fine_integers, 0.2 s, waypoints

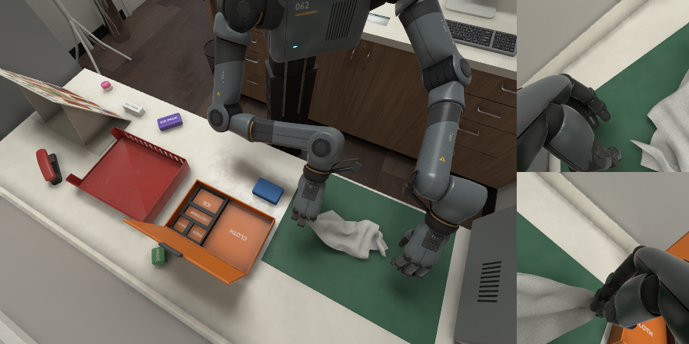R 575 -153 118, 8 -4 -100, 81 -57 8, 0, tips 13 45 123, 23 45 123, 6 55 125, -13 48 120. L 722 62 91, 0 -1 -100, -79 61 -1, 35, tips 17 -21 123, 26 -73 125, 6 -73 125, -15 -73 121. Base. Camera 747 -298 800, -45 5 -89, 22 97 -5
57512,-15296,11817,27276,14147,808,0,1343,4511,12254,2328,4468,12254,560,5508,12533,-1264,4775,12049,72187,6165,9107,13780,-28222,133,3523,1682,-2141,12333,2589,-7288,12455,560,-7340,12453,-1492,-7307,12101,0,0,0

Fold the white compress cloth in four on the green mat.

57645,-15240,11430,27284,14144,812,20,2224,7889,10344,2176,2944,11379,560,4144,11927,-1216,4772,12048,71264,2349,6936,14998,-27587,137,3078,1682,-2316,12332,2597,-7121,12456,560,-7297,12455,-1506,-7267,12103,1,0,-4
